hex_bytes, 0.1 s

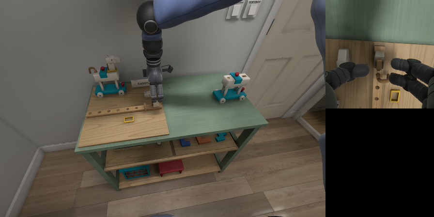R -38 484 546, 0 100 0, 16 0 -99, 36, tips 0 -30 159, 15 29 160, -15 28 160. Camera 589, 0 73 68, 100 0 0

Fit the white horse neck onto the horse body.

7FE801834800800800C39800800800800800800800800800
